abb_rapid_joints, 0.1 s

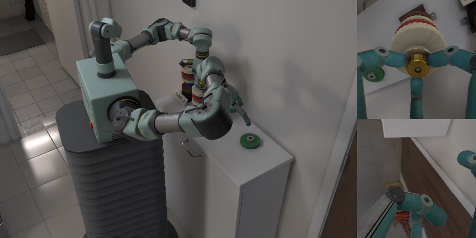R joints 137 52 -114 131 -116 99 -122, 433 -259 319, 41 -11 -91, 88 -22 42, 91, tips 0 27 97, 58 33 147, -58 33 147. L joints 89 31 -76 106 -134 129 132, 469 122 208, 0 0 -100, -22 98 0, 34, tips 0 25 132, 22 -13 132, -22 -12 132. Torso joints 454. Base. Camera -183 -1300 1307, 27 72 -64, 93 -37 -2
T_ROB_R: MoveAbsJ [136.8,52.1,-114.0,131.1,-115.6,99.4,-121.9], vmax, fine, tool0;
T_ROB_R: g_MoveTo 91.3;
T_ROB_R: Set_thumb [0.0,27.1,97.4];
T_ROB_R: Set_index [58.2,33.4,146.8];
T_ROB_R: Set_middle [-57.9,33.2,146.6];
T_ROB_L: MoveAbsJ [88.9,30.8,-75.8,106.5,-133.8,129.4,131.8], vmax, fine, tool0;
T_ROB_L: g_MoveTo 34.2;
T_ROB_L: Set_thumb [0.0,25.3,132.4];
T_ROB_L: Set_index [21.9,-12.6,132.2];
T_ROB_L: Set_middle [-21.6,-12.3,132.1];
Set_torso [454.3];
Set_base [0.0,0.0,0.0];

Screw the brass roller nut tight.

T_ROB_R: Set_thumb [0.0,26.9,97.9];
T_ROB_R: Set_index [58.7,33.3,147.0];
T_ROB_R: Set_middle [-58.6,33.7,147.1];
T_ROB_L: MoveAbsJ [88.9,30.7,-75.7,106.4,-134.0,129.6,132.7], vmax, fine, tool0;
T_ROB_L: g_MoveTo 33.9;
T_ROB_L: Set_thumb [0.0,25.1,132.4];
T_ROB_L: Set_index [21.9,-12.7,132.2];
T_ROB_L: Set_middle [-21.4,-12.2,132.0];
